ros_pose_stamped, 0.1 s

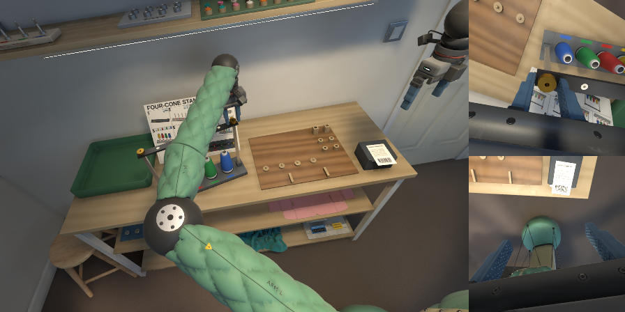R 580 -212 424, 0 0 -100, 0 -100 0, 110. L 919 254 299, 0 0 -100, 7 100 0, 34. Base. Camera 271 464 855, 64 -19 -75, -39 -91 -11
right_pose: {position: {x: 0.5796, y: -0.2123, z: 0.4237}, orientation: {x: -1.000, y: 0.000, z: 0.001, w: 0.000}}
right_gripper: {position: 0.1100}
left_pose: {position: {x: 0.9195, y: 0.2543, z: 0.2995}, orientation: {x: 0.036, y: 0.999, z: 0.001, w: 0.001}}
left_gripper: {position: 0.0337}
base: {forward: 0.0000, left: 0.0000, turn_left: 0.000}

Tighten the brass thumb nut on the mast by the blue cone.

right_pose: {position: {x: 0.5795, y: -0.2125, z: 0.4238}, orientation: {x: -1.000, y: 0.000, z: 0.001, w: 0.001}}
left_pose: {position: {x: 0.9189, y: 0.2548, z: 0.2998}, orientation: {x: -0.190, y: 0.982, z: 0.001, w: 0.000}}
